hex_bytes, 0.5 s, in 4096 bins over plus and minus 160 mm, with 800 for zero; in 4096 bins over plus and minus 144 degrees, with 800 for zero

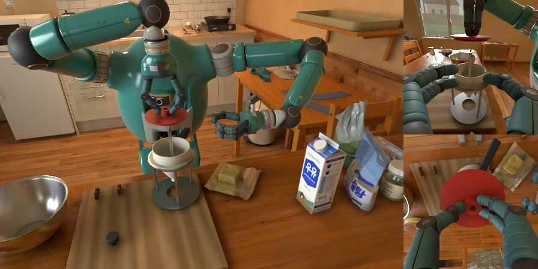R -109 291 649, 0 100 0, 98 0 20, 17, tips 0 -16 145, 12 17 146, -12 20 146. L 24 359 674, -98 -1 -19, -19 1 98, 34, tips 0 27 130, 12 -25 131, -12 -25 131. Base. Camera 609, -1 50 87, 100 3 0

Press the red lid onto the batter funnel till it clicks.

81B84985F8057FE7F1F9F800800800800800800800800800800800800800800800B9C800800800800800800800800800800800800
